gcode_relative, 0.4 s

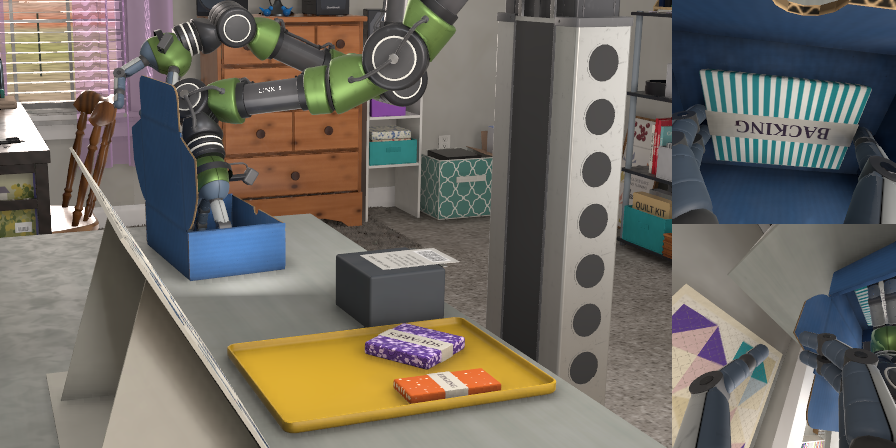R 620 -192 228, 61 32 -72, -74 56 -38, 33, tips 0 -26 145, 12 25 146, -12 24 146. L 545 -13 15, 0 -1 -100, -3 100 -1, 126, tips 0 83 140, 12 -85 139, -12 -84 139. Base. Camera 1028 1551 454, -40 -88 -24, -91 41 1

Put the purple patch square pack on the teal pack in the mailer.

T2 G91 G1 X1.2 Y0.9 Z44.3 A-1.5 B-3.2 C-2.5 S126.1
T2 M100 (thumb) 0.0 1.8 -0.5
T2 M100 (index) 0.0 -1.7 -0.7
T2 M100 (middle) 0.0 -1.9 -0.5
